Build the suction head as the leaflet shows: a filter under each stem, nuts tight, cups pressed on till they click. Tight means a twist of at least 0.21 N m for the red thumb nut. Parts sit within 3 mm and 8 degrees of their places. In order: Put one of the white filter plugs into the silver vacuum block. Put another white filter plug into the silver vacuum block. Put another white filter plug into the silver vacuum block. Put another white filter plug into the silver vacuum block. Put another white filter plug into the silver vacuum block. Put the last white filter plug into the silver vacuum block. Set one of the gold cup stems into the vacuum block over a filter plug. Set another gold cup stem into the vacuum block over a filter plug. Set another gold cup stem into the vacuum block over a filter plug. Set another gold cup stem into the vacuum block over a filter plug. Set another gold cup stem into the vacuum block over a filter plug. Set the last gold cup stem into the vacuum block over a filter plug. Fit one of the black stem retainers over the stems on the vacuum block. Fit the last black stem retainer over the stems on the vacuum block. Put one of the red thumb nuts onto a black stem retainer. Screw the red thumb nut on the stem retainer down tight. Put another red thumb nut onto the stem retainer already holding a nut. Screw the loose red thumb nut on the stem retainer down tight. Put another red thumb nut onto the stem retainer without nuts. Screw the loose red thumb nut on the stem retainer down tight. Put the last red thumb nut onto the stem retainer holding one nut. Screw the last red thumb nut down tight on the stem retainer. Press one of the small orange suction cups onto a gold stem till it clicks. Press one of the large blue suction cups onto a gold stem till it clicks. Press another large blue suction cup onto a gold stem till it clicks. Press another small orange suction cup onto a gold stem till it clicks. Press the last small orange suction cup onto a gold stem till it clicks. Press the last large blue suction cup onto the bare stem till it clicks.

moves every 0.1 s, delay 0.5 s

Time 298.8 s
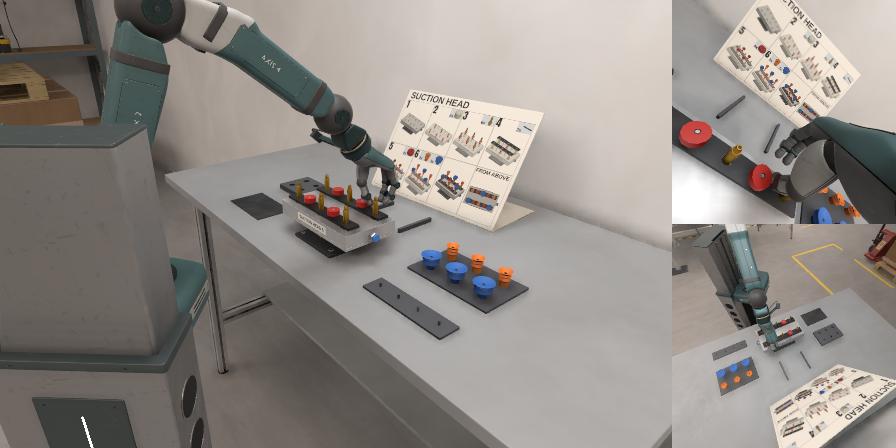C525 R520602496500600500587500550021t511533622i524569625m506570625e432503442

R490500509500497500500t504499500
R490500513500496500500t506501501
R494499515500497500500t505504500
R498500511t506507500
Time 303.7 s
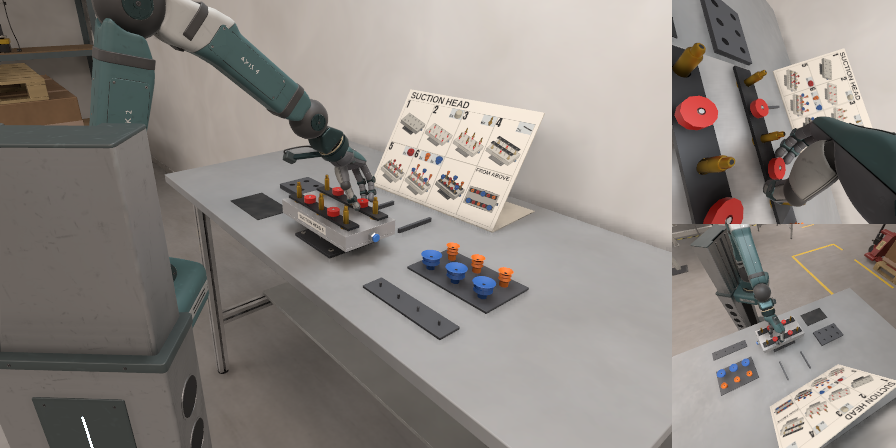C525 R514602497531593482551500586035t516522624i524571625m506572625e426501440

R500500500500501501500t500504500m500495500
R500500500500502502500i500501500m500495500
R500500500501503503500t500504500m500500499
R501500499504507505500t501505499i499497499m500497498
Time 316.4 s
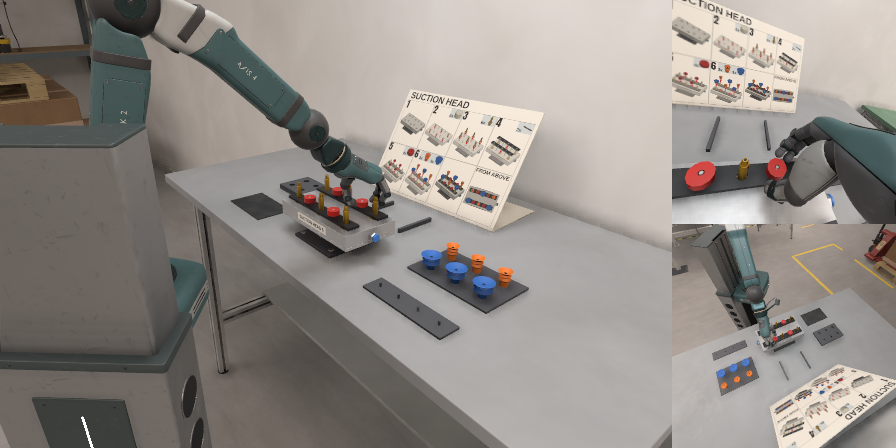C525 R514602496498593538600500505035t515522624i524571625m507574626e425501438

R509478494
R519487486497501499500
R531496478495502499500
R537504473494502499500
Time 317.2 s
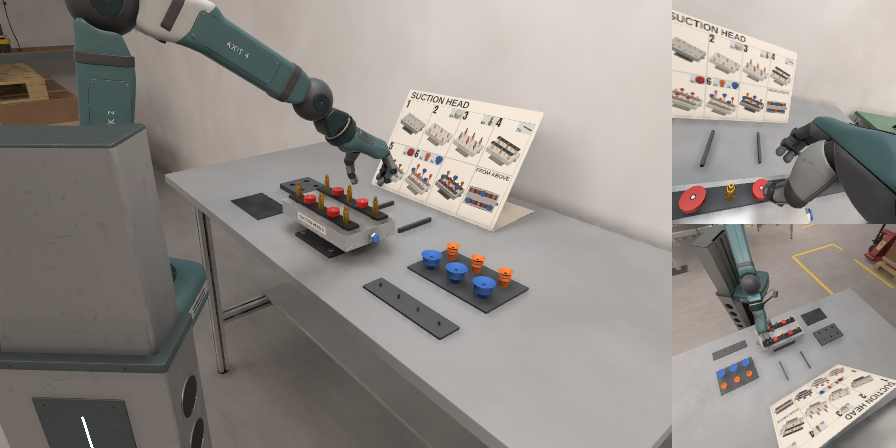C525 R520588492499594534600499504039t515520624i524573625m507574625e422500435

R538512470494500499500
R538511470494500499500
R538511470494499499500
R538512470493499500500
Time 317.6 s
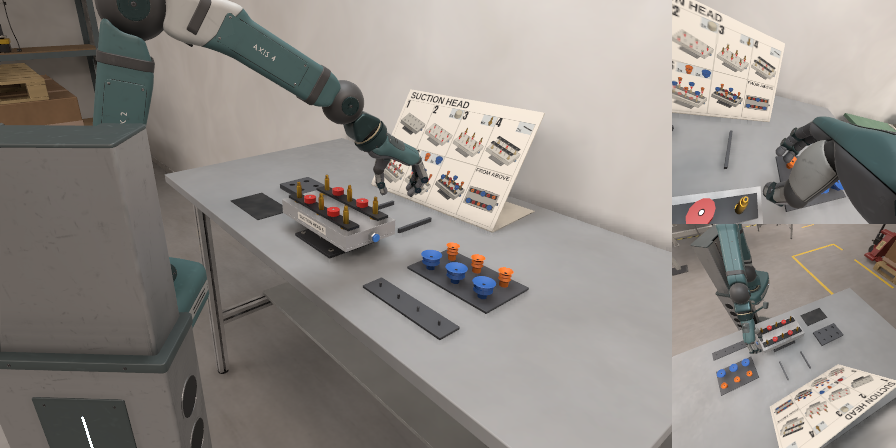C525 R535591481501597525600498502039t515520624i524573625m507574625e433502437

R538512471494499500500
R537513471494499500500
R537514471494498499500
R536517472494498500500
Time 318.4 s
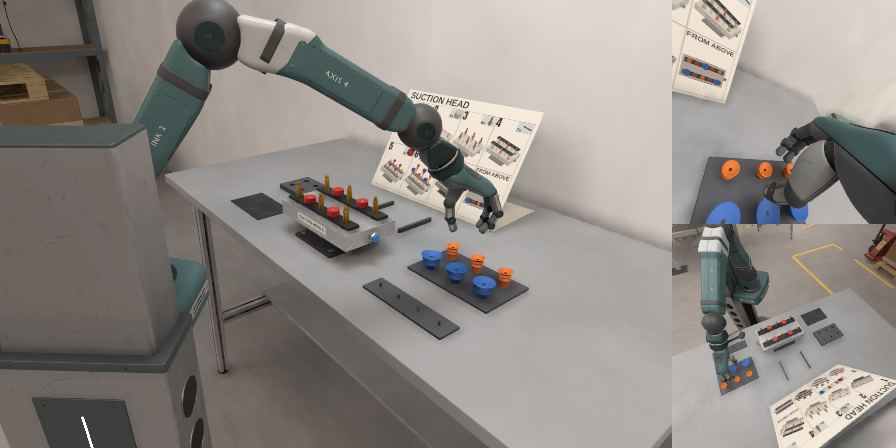C525 R567601457500600507600499504039t515520624i524573625m507574625e460515436

hold
hold
hold
hold
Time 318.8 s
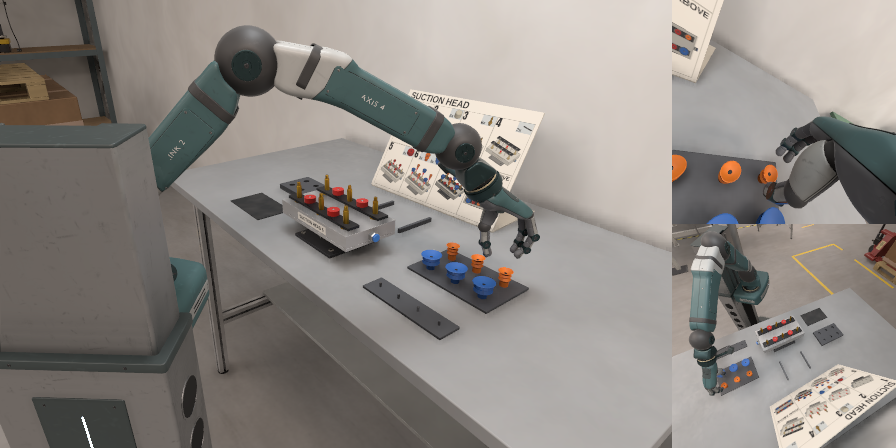C525 R579609447499600501600501507039t515520624i524573625m507574625e470523434

R500509501
R500518502
R500521502
R500517501
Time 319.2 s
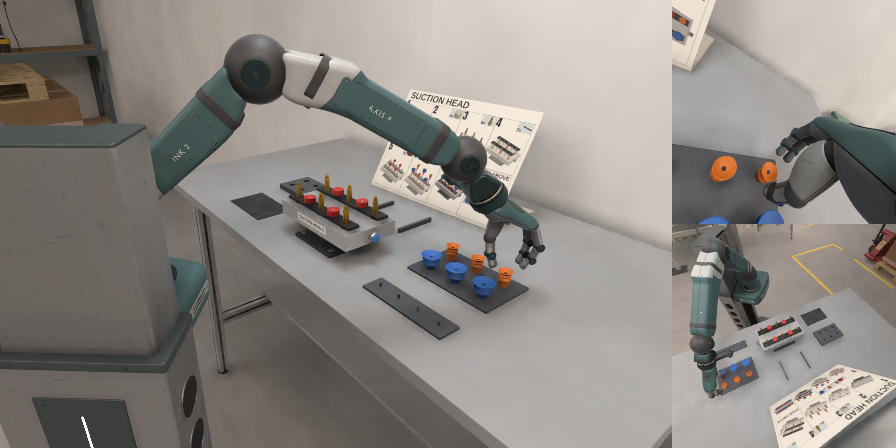C525 R580612446500600500600500508039t515520624i524573625m507574625e471523434

R500510500
hold
hold
hold
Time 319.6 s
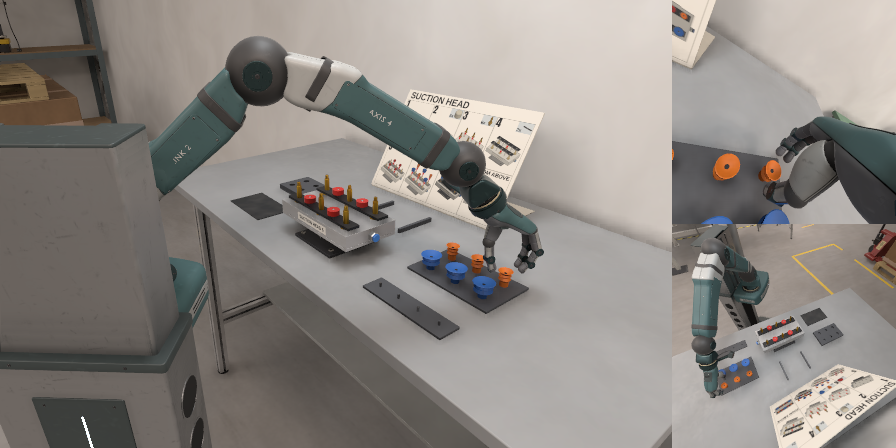C525 R580617447500600500600500508039t515520624i524573625m507574625e473525435

Rt501505500i500496500m500495500
hold
Ri500496500m500495500
Rt500503500i500496500m500495500
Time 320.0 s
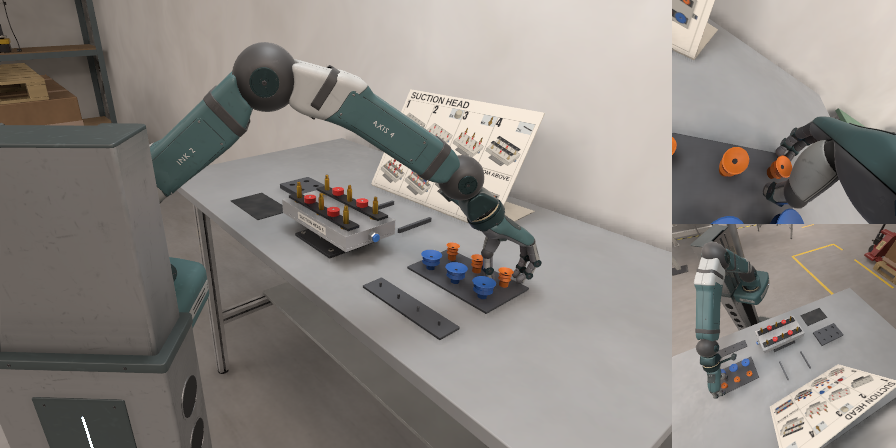C525 R580620447500600500600500508039t515520624i524573625m507574625e474526435

Rt500503500i500496500m500495500
Rt500503500i500496500m500495500
Rt500503500i500496500m500495500
Rt500503500i500496500m500495500
Rt500504500i500496500m500495500
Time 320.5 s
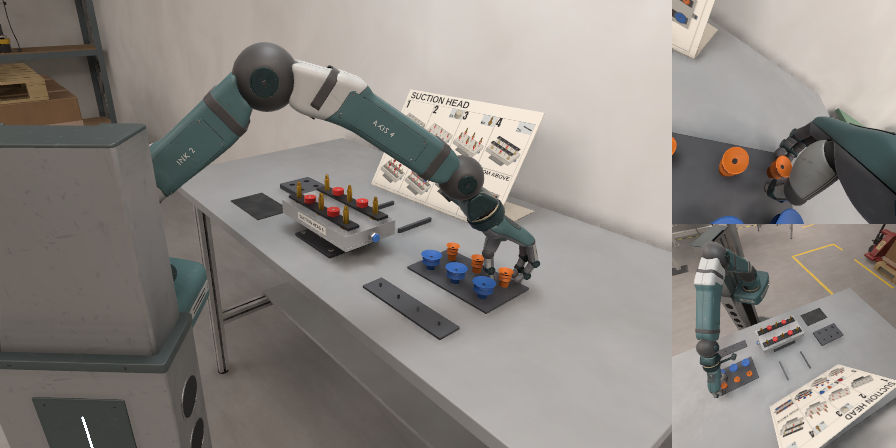C525 R580620447500600500600500508030t515524624i524569625m507569625e474526435

Rt500499500i500496500m500499500
Ri500496500
Rt500504499i499499500m500497499
Rt501512498i499497499m499494498
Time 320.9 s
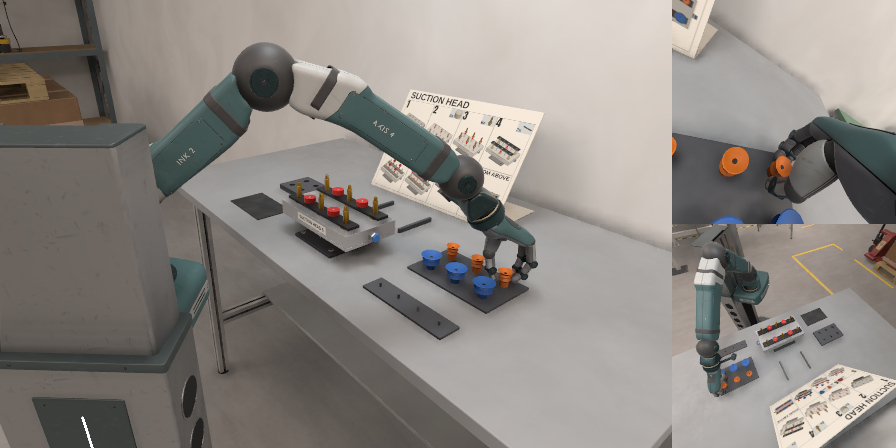C525 R580620447500600500600500508021t516527624i524564625m507563625e474526435

Rt501515497i499495498m499492497
Rt500513497i499494498
R500495500i499493498m500492497
R500486500
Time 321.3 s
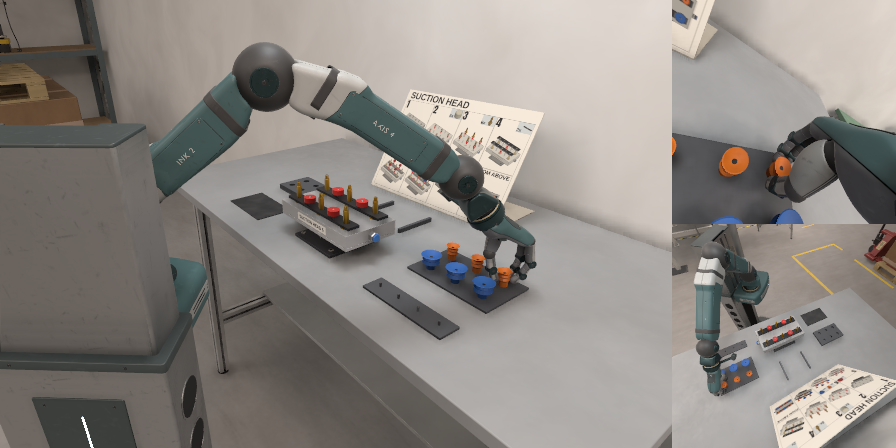C525 R580620447500600500600500508019t515527624i524561626m507561626e474526435

R496476503
R488469510500498500500
R479468519500496500500
R470471527500495500500
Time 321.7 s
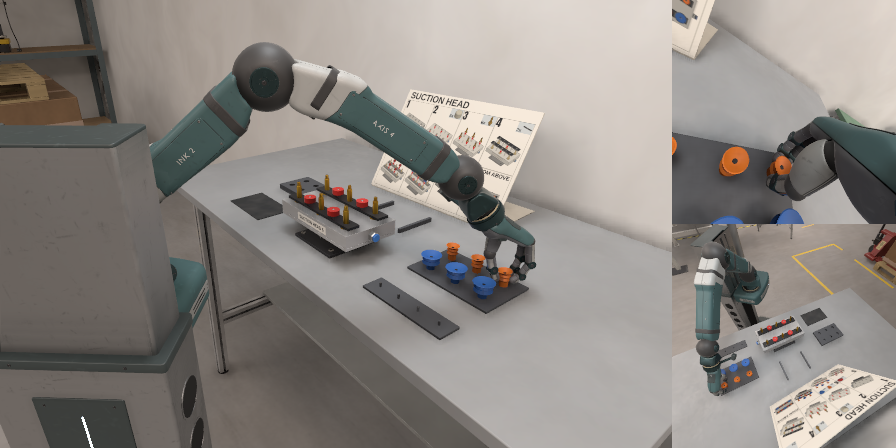C525 R580620447500600500600500508016t516530624i524561625m506560626e473526435

R464475533500493501500t501515496i498493498m499492497
R461478536500492501500t501516495i498492497m499491496
R459482537500492501500t501518495i498491497m500490496
R459484538500492501500
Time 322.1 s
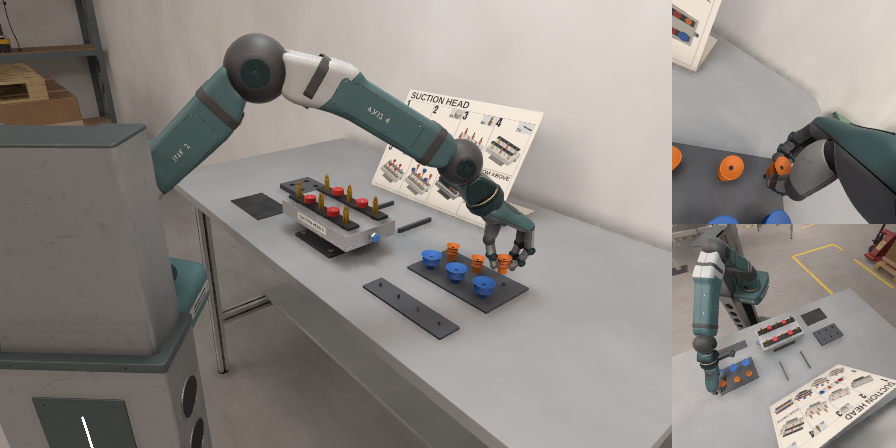C525 R577610450500600500600500510016t515529624i524560625m506560626e467520436

R459485538500491501500t501518494
R459485539500491500500
R458485539500491500500
R458485539500490501500
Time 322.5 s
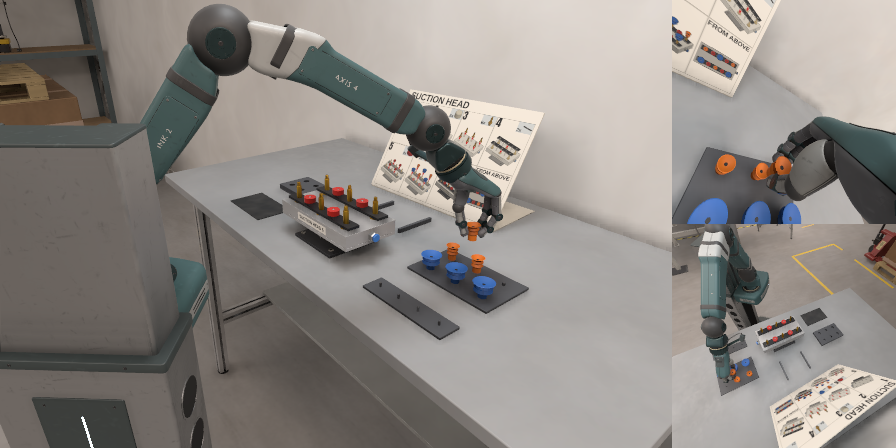C525 R562600463500600500598500520015t515530624i524560625m506559626e453511439

R458486540500490501500
R458486540500489501500
R458485540500489501500
R458485540500489501500
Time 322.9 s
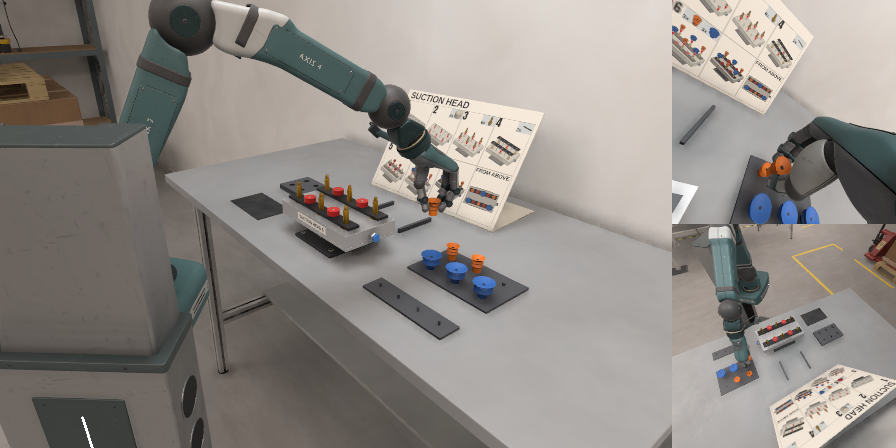C525 R545593478501600500595499532015t515530624i524560625m507560626e440505440

R457487540500488501500
R457487541501488500500
R457489541501488500500
R456493541500487501500
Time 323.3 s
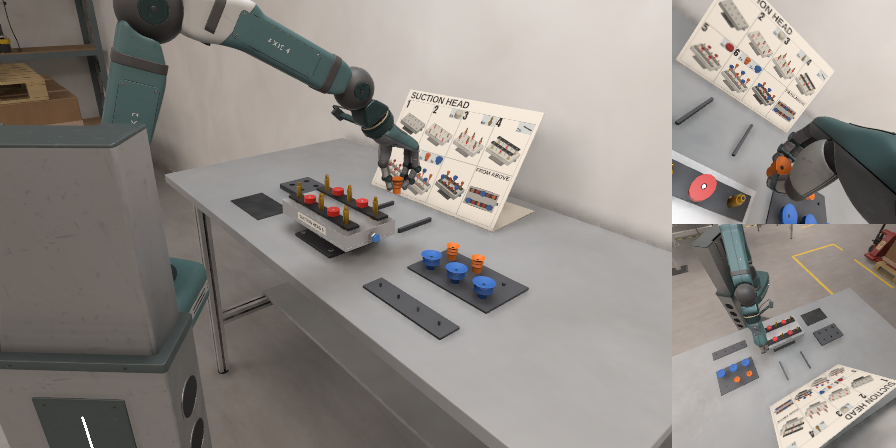C525 R528587493501600500589500546015t515530624i524560625m507560626e429502439

R459502539500488501500
R465514533500490501500
R475522524500493501500
R486523513
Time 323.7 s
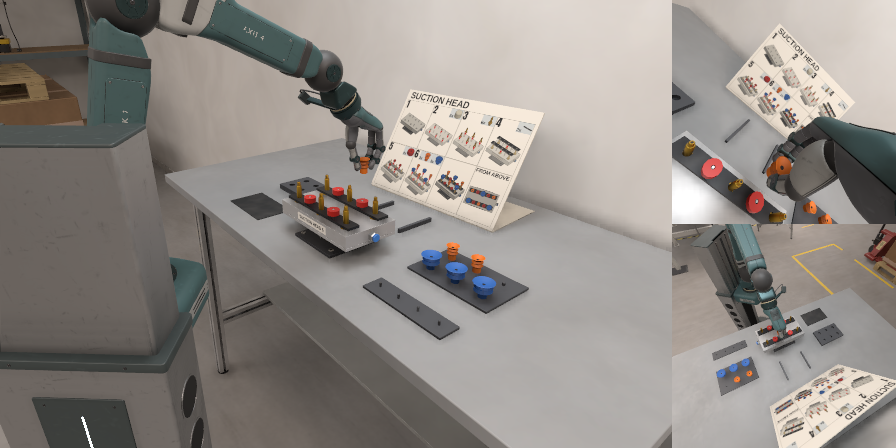C525 R511581509501600500580499560015t515530624i524560625m507560626e422500438

R495517505
R498508502501500500500
hold
hold
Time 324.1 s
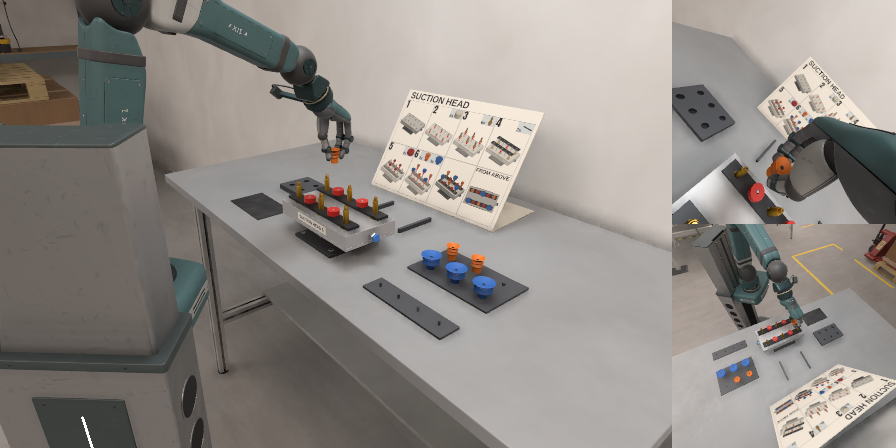C525 R496584522500600499569500572015t515530624i524560625m507560626e421500440

hold
hold
R501501501i499492497m499489495
R501502501
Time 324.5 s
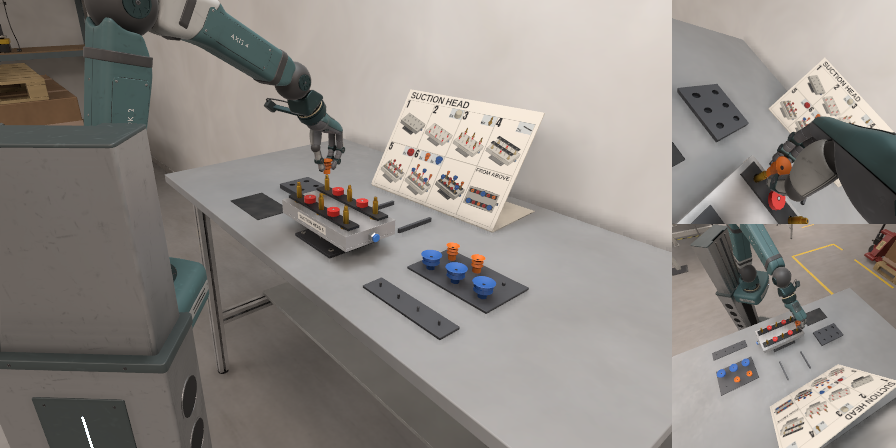C525 R494590524500600500568500573015t515530624i524560625m507560626e422501442

R501503501
R500504500t501512496i499495498m499492496
R500504500
R500503500t501513497
R500502500i499496499
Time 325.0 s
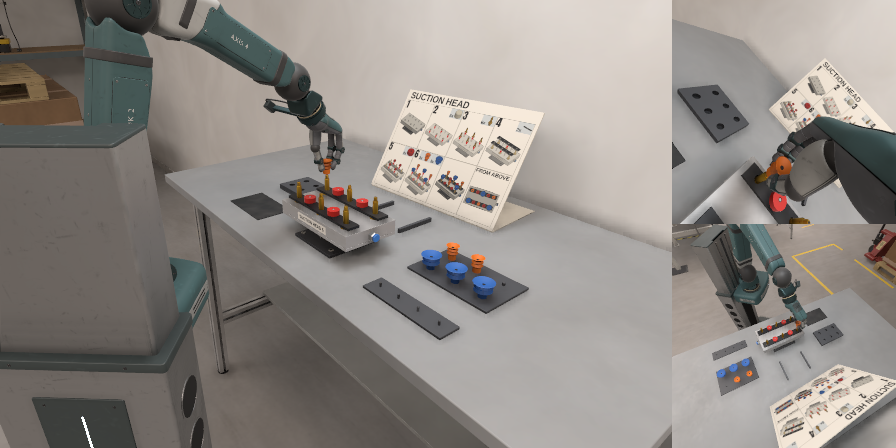C525 R494590525500600500568500573015t515530624i524560625m507560626e423501442

hold
hold
hold
R500502500
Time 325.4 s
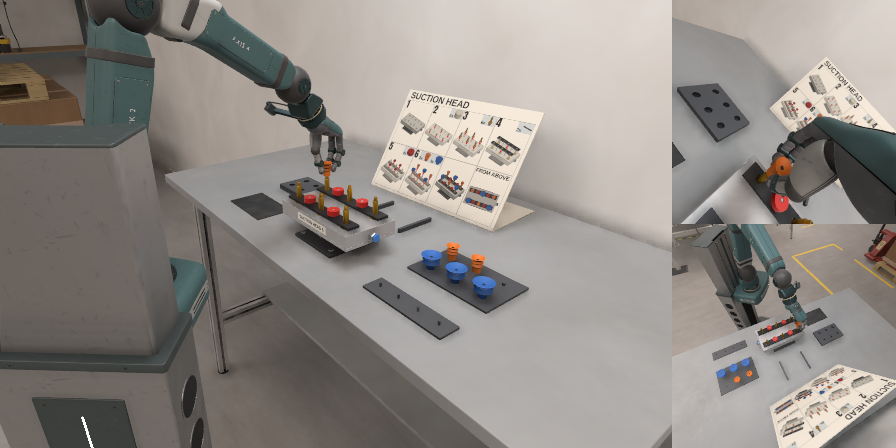C525 R494592525500600500568500573015t515529624i524560625m506559625e423501443

R500504500t502514496i499495498
R500506500t502515496i499494498
R500505500
R500504500t501516495m499491496
Rt502518495i498493498
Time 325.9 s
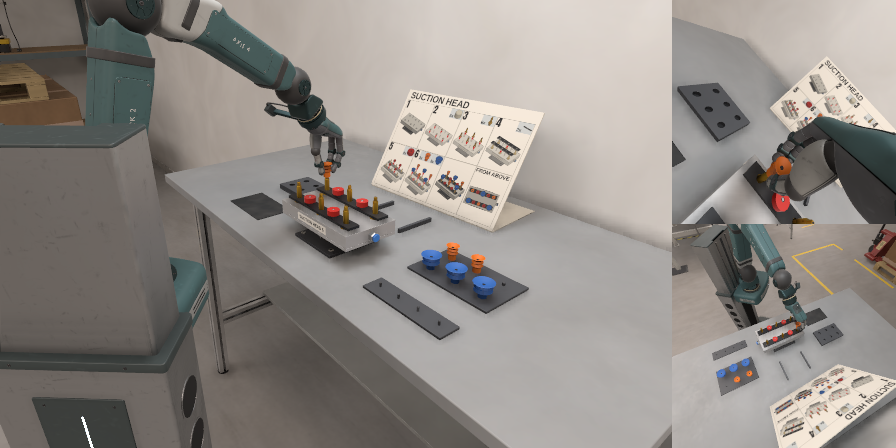C525 R494592525500600500568500573016t515529624i524560625m506559625e423501443

R500502500t502518494m499490496
R500500500
hold
R500499500
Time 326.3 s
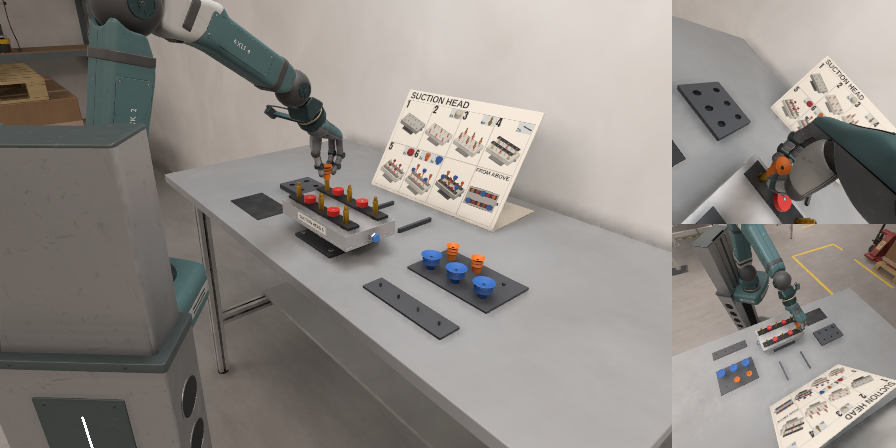C525 R494593525500600500568500573015t515530624i524560625m506559625e424501443

Rt501512497i499495499m501493497
hold
Ri499495498
Rt501514496m499492496
Rt501511497m499494497
Rt500504499i500499500m500498499
Rt500499500i500501500m501501500
Rt500497500i500503500m501503500
Rt500495500i500505500m500505500
Rt500488500i500514500m500515499
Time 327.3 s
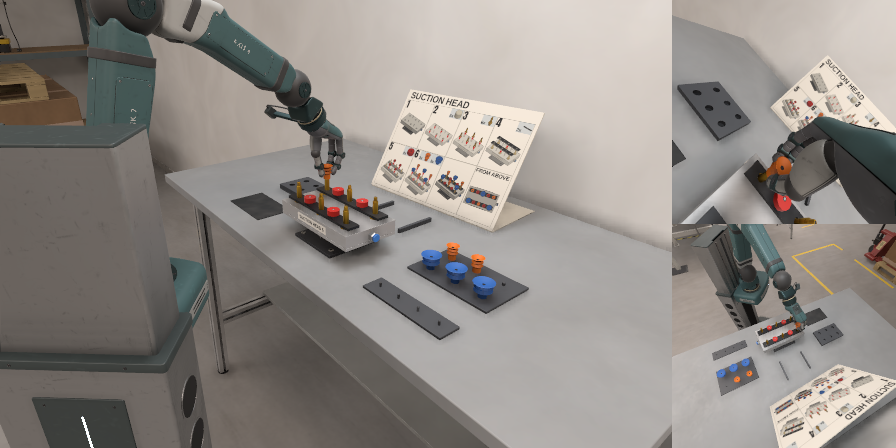C525 R494593525500600500568500573017t515529624i524561625m506560626e424501443

Rt500492500i500511500
Rt500496500m500507500
Ri500501500
Rt500501500
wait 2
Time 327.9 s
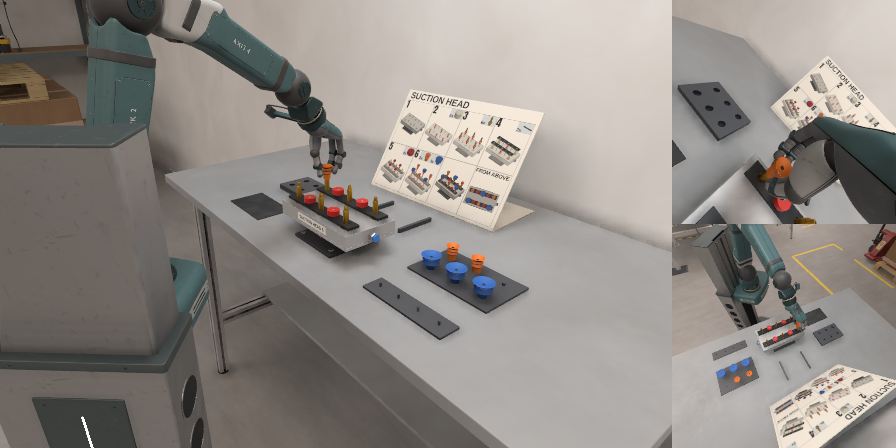C525 R494593525500600500568500573035t515521624i524571625m507571625e424501443

R500491500t500494500i500507500m500506500
R500482500
R500476500m500505500
R502476498500501500500
R512480486500504500500
R523485473500508500500t500499500
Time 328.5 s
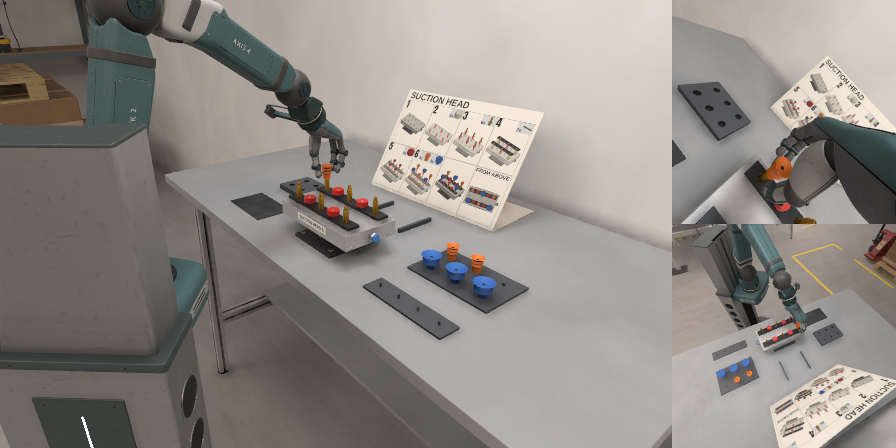C525 R494593525500600500568500573040t515519624i524574625m507574625e423501442

R532494462500511500500
R536502458500512500500
R537508456500513500500
R538511455499513500500
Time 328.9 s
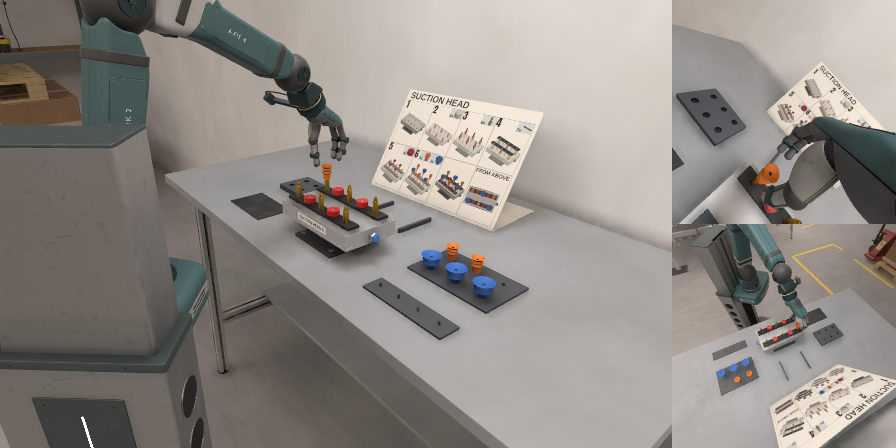C525 R495583524500600500569500573052t515514624i524581625m507580625e421500439

R538512454499513500500
R538513454499513500500
R538513454500512499500
R538513454500512499500
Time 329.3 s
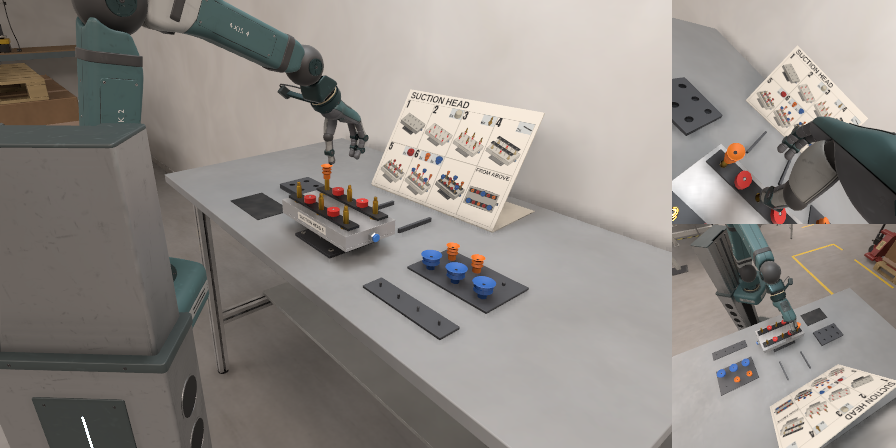C525 R507582509500600500579500561052t515513624i524581625m507580625e421500437

R537513453499512499500
R537513453499511500500
R538513454499511500500
R537513454500511499500
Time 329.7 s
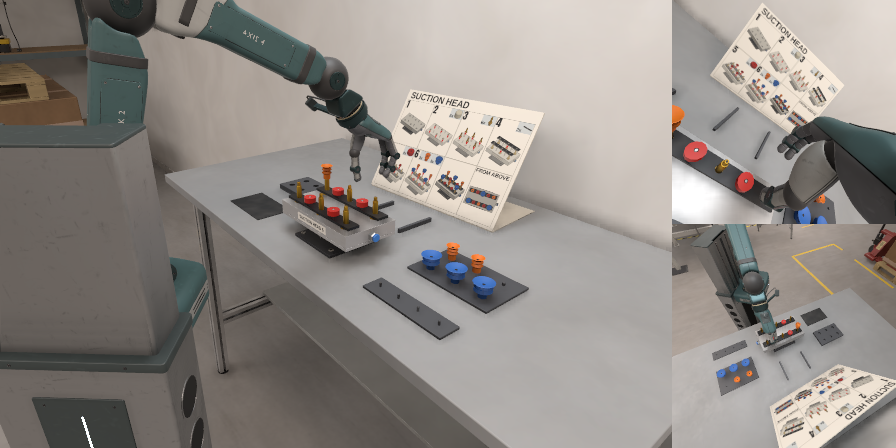C525 R522586491499600500589501545053t515513624i524581625m507580625e427501437

R537514454500511499500
R536514454500510499500
R536516454499509499500
R536517455499509499500
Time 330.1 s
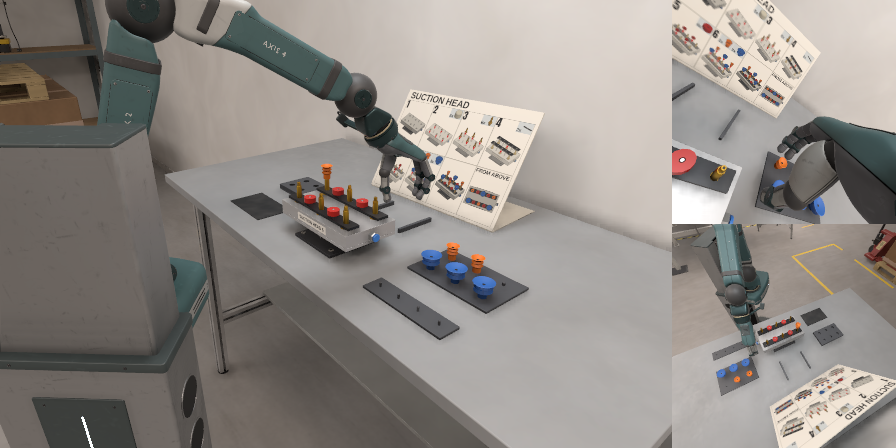C525 R537592473499600500596501530053t515513624i524581625m507580625e436503437

R534521457500508500500
R531525462500507500500
R521527473500505499500
R511525484
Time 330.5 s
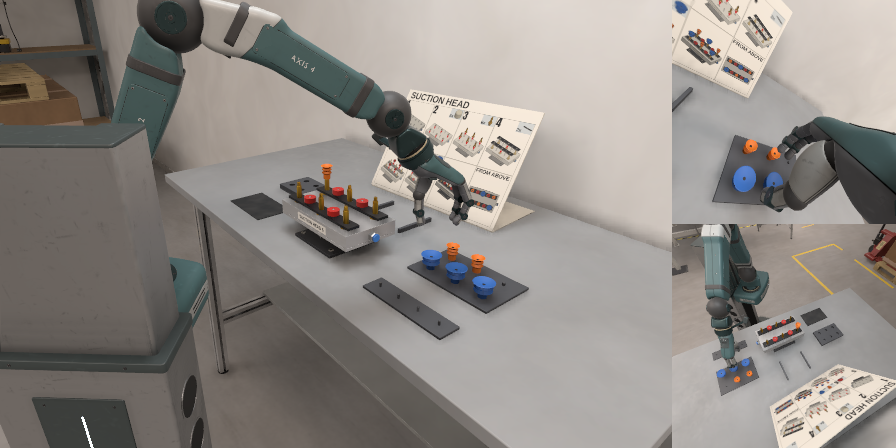C525 R552597455500600500599500515053t515513624i524581625m507580625e447507435

R504516493
R501506497
R500501499500500500500
hold
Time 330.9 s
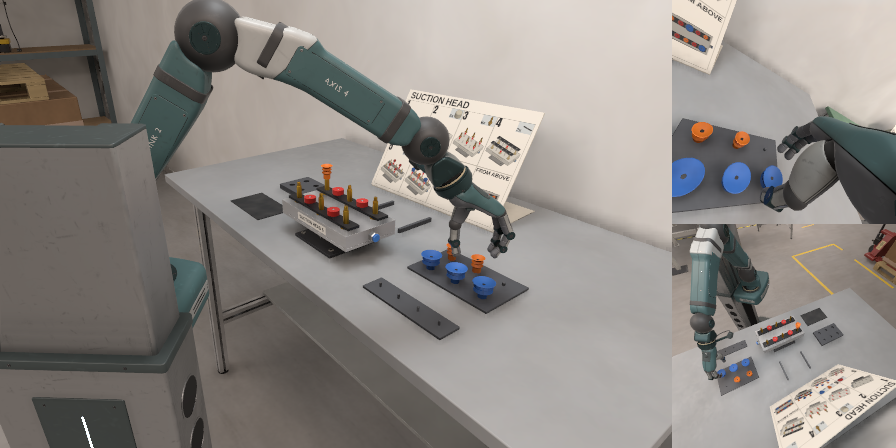C525 R566606439499600500600501503053t515513624i524581625m507580625e459514431

hold
R499506501
R499512501
R499516501
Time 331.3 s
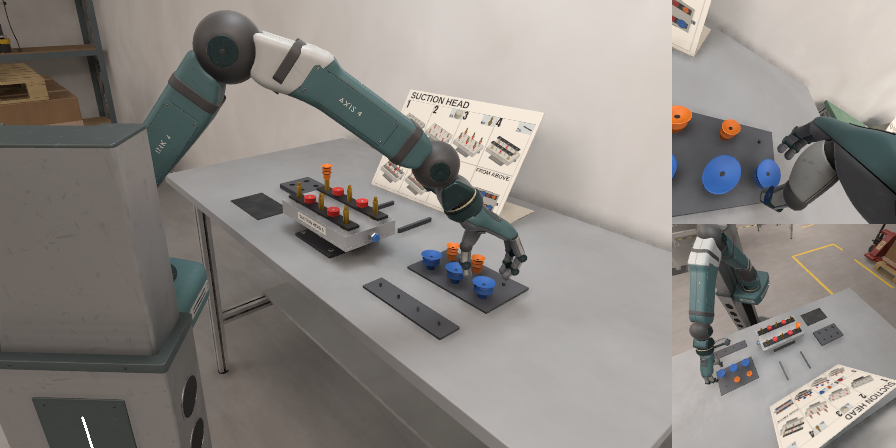C525 R567612437500600500600500502053t515513624i524581625m507580625e462516431

R500516500
R500513500
R500510500
hold
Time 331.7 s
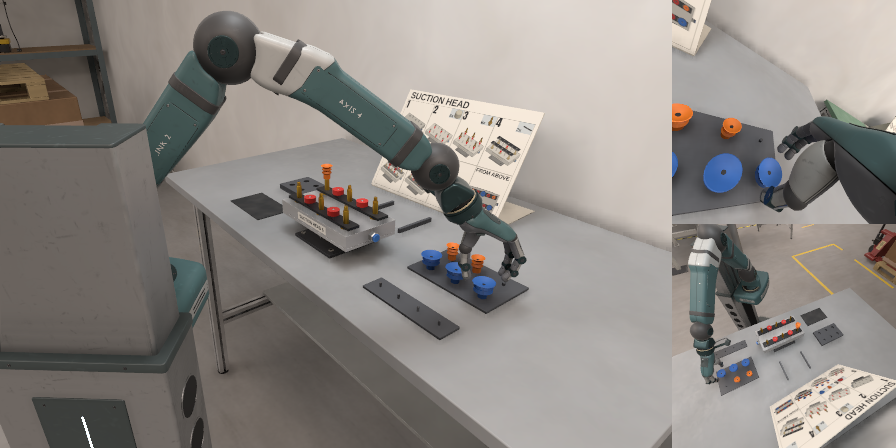C525 R567614437500600500600500502053t515513624i524581625m507580625e463516431

hold
R499500500
hold
Rt500505500i500495500m500495500
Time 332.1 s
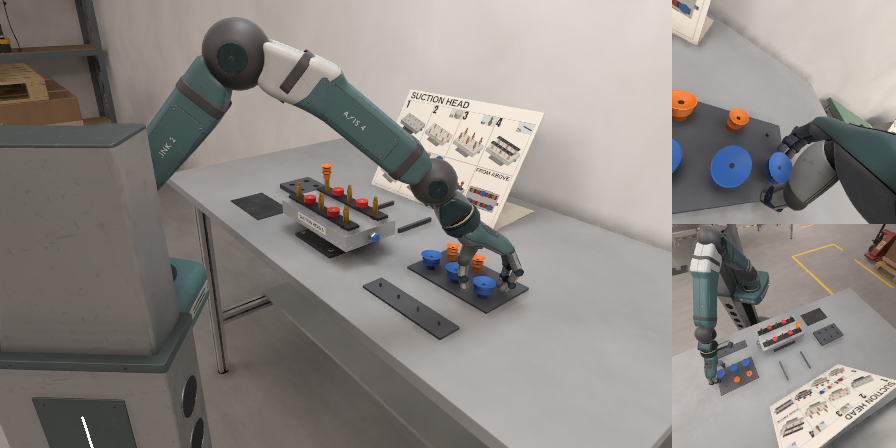C525 R567620437500600500600500502053t515513624i524581625m507580625e465518431

hold
Rt500505500i500495500m500495500
Rt500504500i500495500m500495500
Rt500504500i500495500m500495500
Rt500504500i500495500m500495500
Rt500504500i500495500m500495500
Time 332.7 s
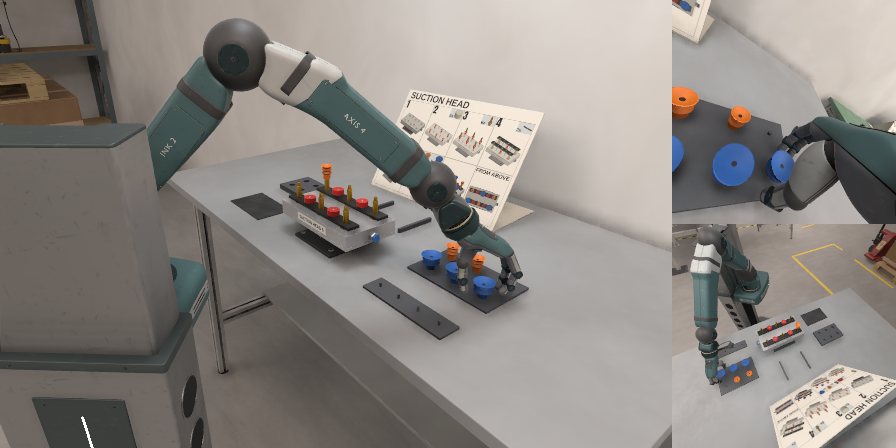C525 R567620437500600500600500502048t515515624i524578625m507578626e465518431

Rt500504500i500495500m500495500
Rt500505500i500495500m500494500
Rt500501500i500499500m500499500
Rt500508498i499497499m500496498
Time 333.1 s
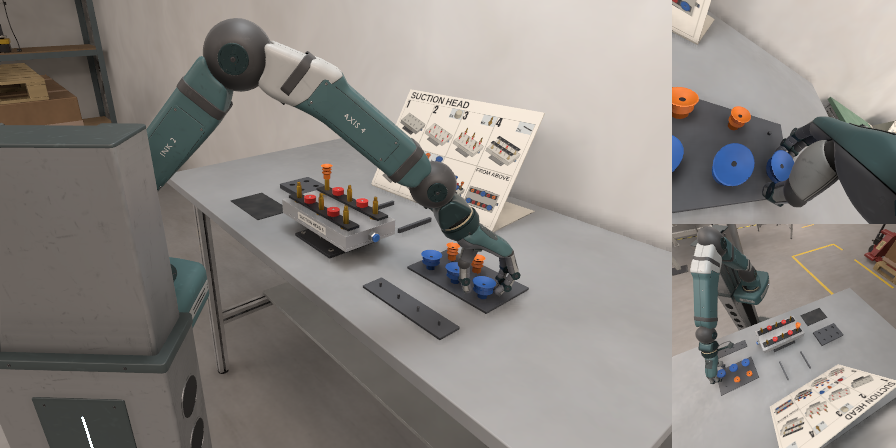C525 R567620437500600500600500502037t515520624i524572625m507572625e465518431

Rt501515496i499494498m499493497
Rt501519495i499491497m499491496
hold
Ri499491498m500490497
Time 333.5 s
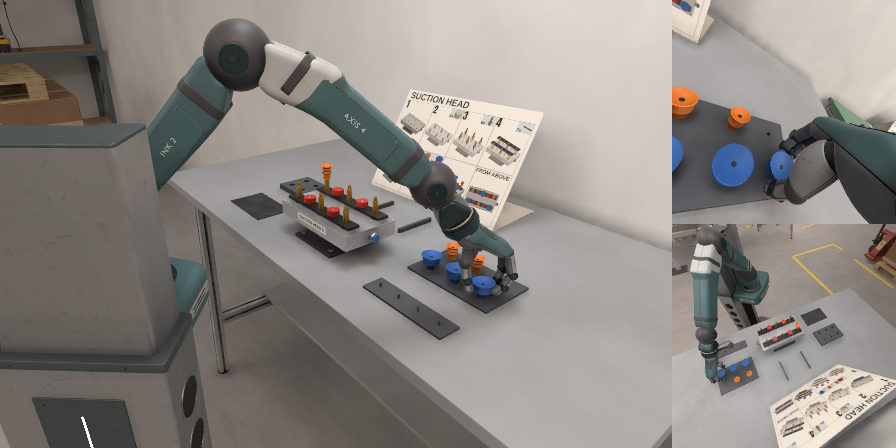C525 R567620437500600500600500502030t515523625i524568626m507567626e465518431

Rt502518495
hold
R500498500
R500491500
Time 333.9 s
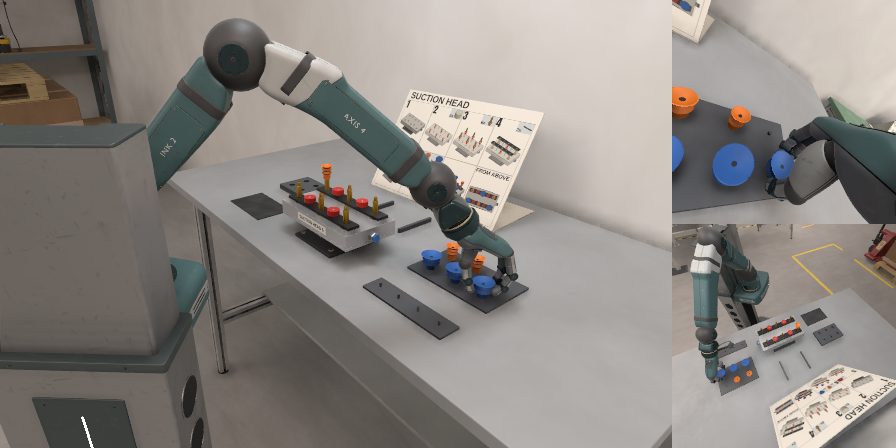C525 R567620437500600500600500502027t515525624i524567625m506567625e465518431

R499482501
R496473504500499500500
R490468509500498500500
R480466517500497500500
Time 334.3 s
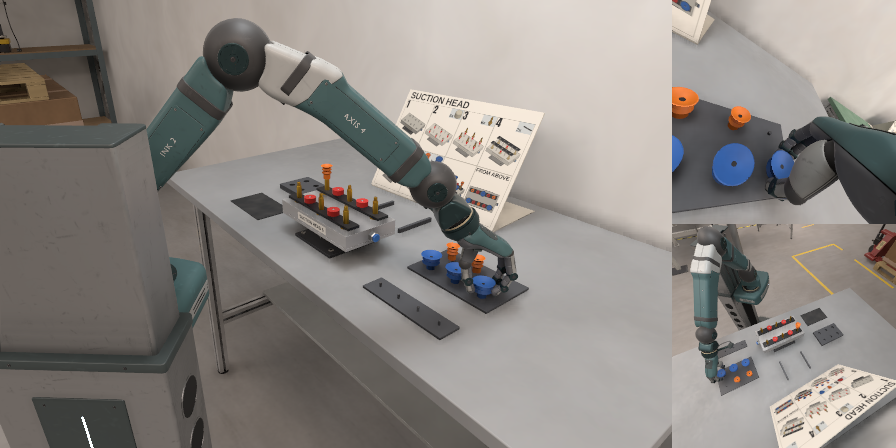C525 R567620437500600500600500502027t515525624i524567625m506567626e465518431

R470469525500495500500
R464474530500494500500
R462478532500493501500
R461482534500492501500
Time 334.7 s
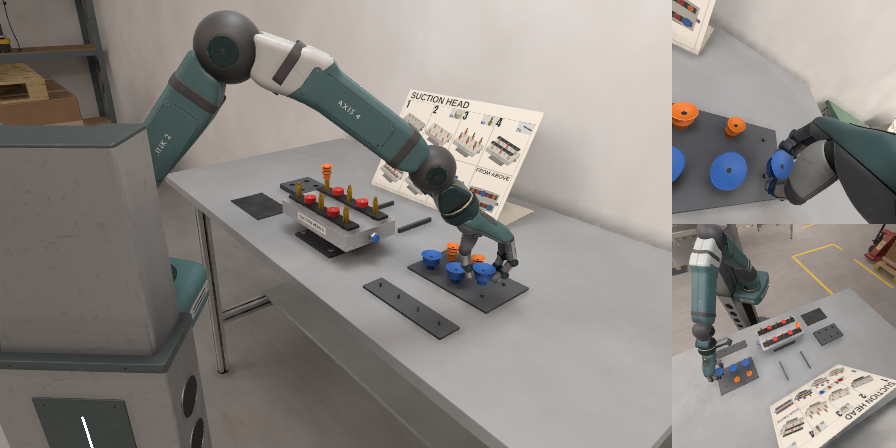C525 R565610439500600500600500504027t515525624i524567625m506567626e459514431

R461484535500492501500
R460486536500491501500
R460487536500491501500
R459487537500490500500
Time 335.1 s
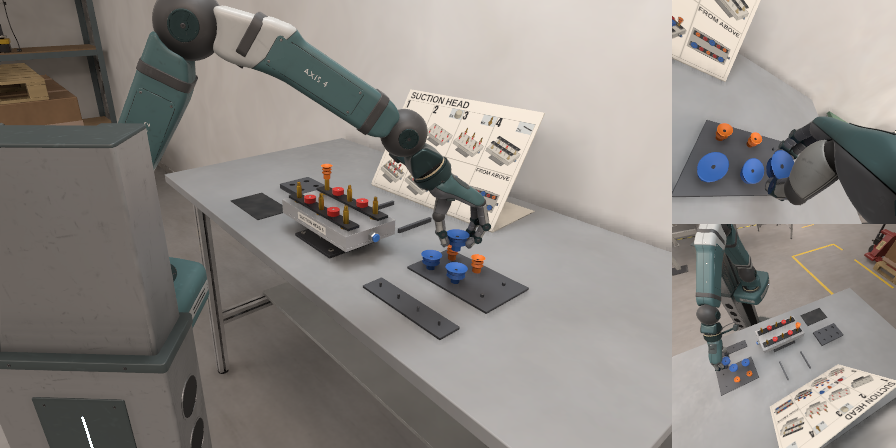C525 R551599450501600500599499512027t515525624i524567625m506567626e445506434

R459486537500490500500
R459486537500489501500
R459487537500489501500
R459487538501489501500
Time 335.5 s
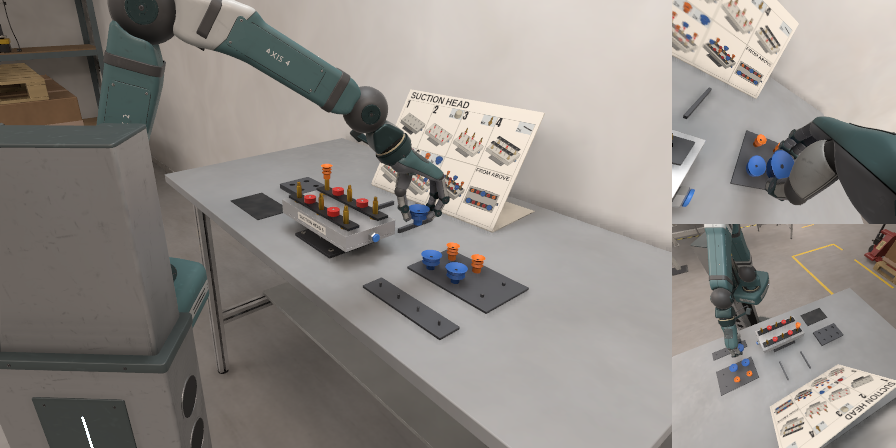C525 R535592464500600500597500524027t515525624i524567625m506567626e430501434

R458487538501488501500
R459487538500487501500
R458488537500487501500
R458489538501487501500
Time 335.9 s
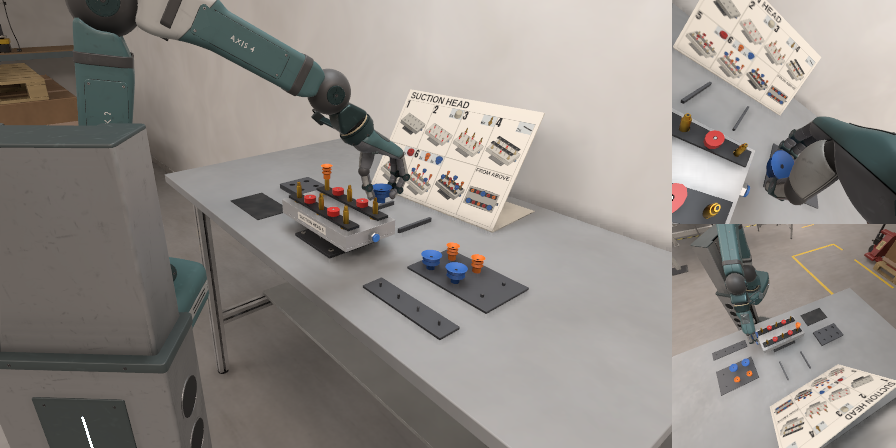C525 R518587478501600499592499539027t515525624i524567625m506567626e418499432

R457491538501486501500
R457496539500486501500
R458502538500486501500
R464514532501488501500
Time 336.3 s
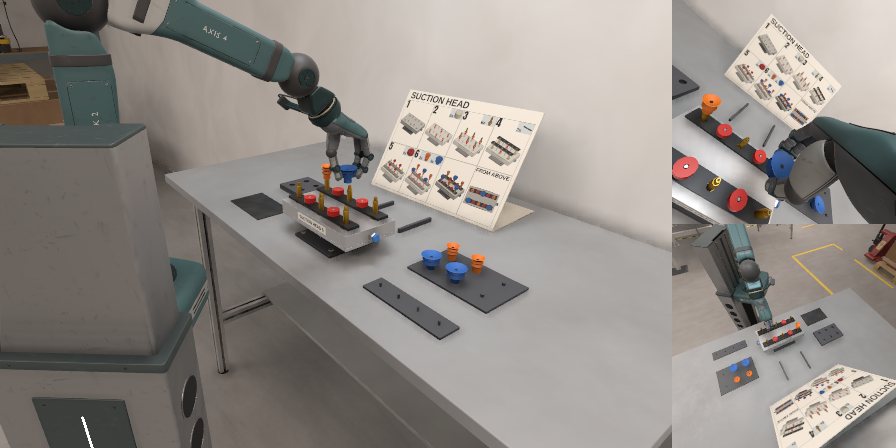C525 R502581492501600499584500555027t515525624i524567625m506567626e409499428

R473524523501491500500
R484526514t502517496i498490497m500490496
R493520507
R497511503
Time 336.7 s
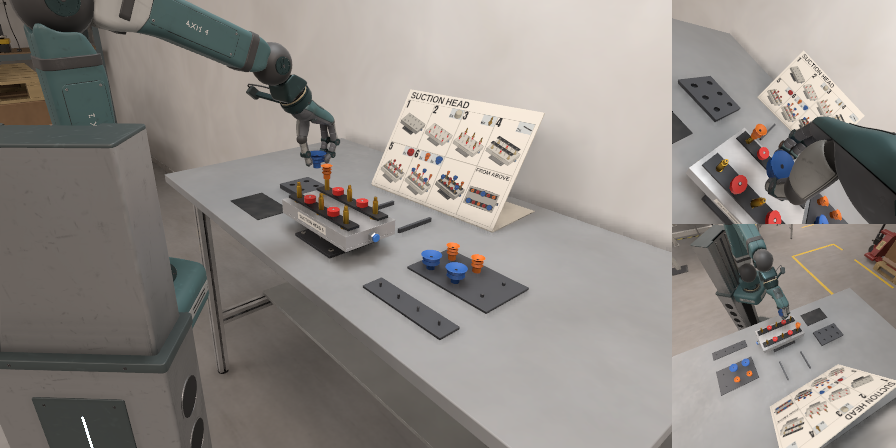C525 R485579506500600499571500570027t515525624i524567625m506567626e407499425

hold
hold
hold
hold
